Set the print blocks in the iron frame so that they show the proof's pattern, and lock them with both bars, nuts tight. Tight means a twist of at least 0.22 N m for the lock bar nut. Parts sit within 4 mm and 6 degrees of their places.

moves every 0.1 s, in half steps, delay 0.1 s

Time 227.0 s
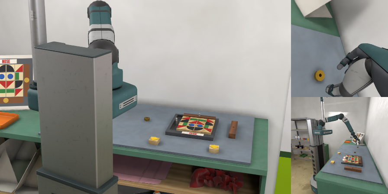C519 R440682764518598508462500592028t515517624i515576626m506543574e454560681

hold
hold
R498530501
R498560501
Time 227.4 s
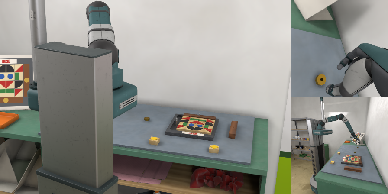C519 R439682764517598508462499592028t515517624i515576626m506543574e453560681

R500572500497500499500
R500562500
R500538500
hold
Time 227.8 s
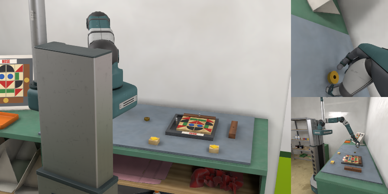C519 R439696764517598507462501592028t515517624i515576626m506543574e452571684

hold
hold
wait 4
Rt500512500i500487500
R501498502
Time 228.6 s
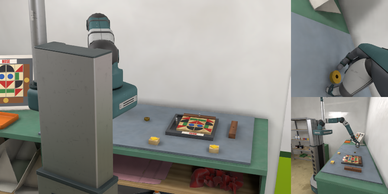C519 R439697764517598507462500592027t515517625i515576626m506543574e452573684

Rt500512500i500491500
Rt500504500i500495500
Rt500502499i500494498
Rt500505498i501489497m500500497
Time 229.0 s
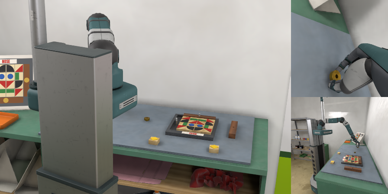C519 R439696765517598507462500592013t515527625i515566627m506543574e452573684

Rt500507498
Rt501510498m500500497
Rm500500497
Rm500500497
Rt501509498m500500497
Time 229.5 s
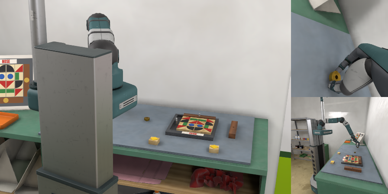C519 R439696765517598507462500592012t515526625i515563625m506544570e452573684

R505482497
R512452497500502500500m500500497
R535426492500506500500
R568420484500512500500
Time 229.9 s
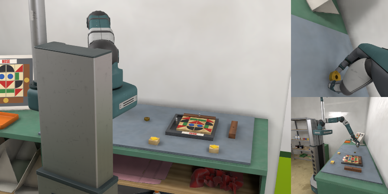C519 R440692764517598507462500593012t515526625i515563626m506544567e453569683

R600436476500518500500i501491498m500500497
R624466473500522500500
R635490471500524500500
R638500469499524498500m500501499
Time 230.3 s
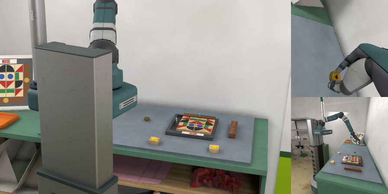C519 R458680760518598506473499596012t515526625i515563626m506544564e462555680

R638502469497524499500
R641500470500526500500
R641498470500526500500
R640498468500526500500
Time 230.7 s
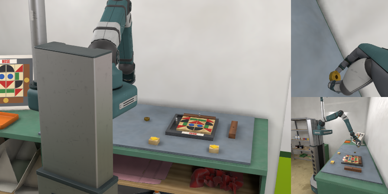C519 R486680754518598502490500600013t515526625i515563626m506545563e476553678

R640500468499526498500
R642500467499526498500
R640500468499524498500
R640500468500524500500
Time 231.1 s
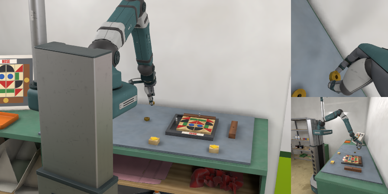C519 R514680748518598498509500600013t515526625i515563626m506545563e490553675

R640500468500526500500
R639500467500524500500
R639498467501522497500
R636498469501522497500
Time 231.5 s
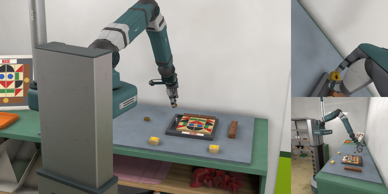C519 R542680741517598495527500596013t515526625i515563626m506545563e504556670

R619504472500520500500
R590512478500514500500
R554514485500508500500
R525508492
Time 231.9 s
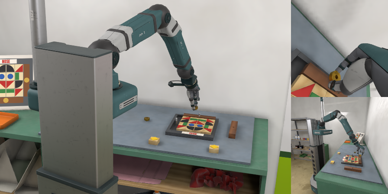C519 R565681736517598492539500592013t515526625i515563626m506545563e514562666

hold
R501500497501500497500
R500500500
hold
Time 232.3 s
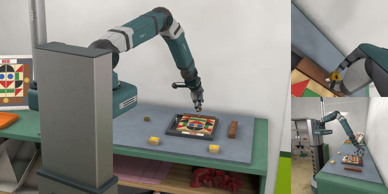C519 R569682735517598492541500591013t515526625i515563626m506545563e515563665

R500498500500500500500
R500502500
R502508499
R502512499
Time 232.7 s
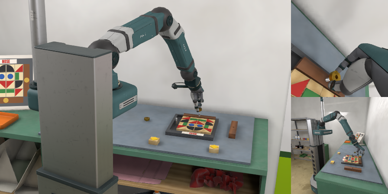C519 R569682735517598493541500591013t515526625i515563626m506545563e516563665

R502512499
R500512500
R500510500
R500506500
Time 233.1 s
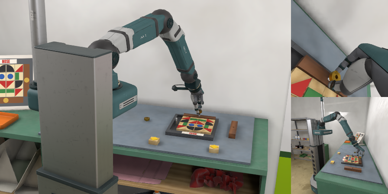C519 R569685735517598492541500591013t515526625i515563626m506545563e516566666

hold
hold
R500510500
R500516500t501507498i501494498
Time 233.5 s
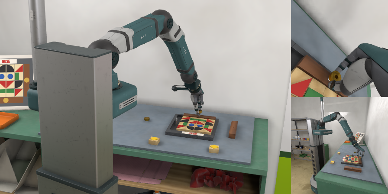C519 R569685735517598493541500591013t515526624i515563626m506545563e516566666

Rt500502500i500498500
R497504499t500499500i500501500
Rt501496500i500502500
Rt501494500i500504499
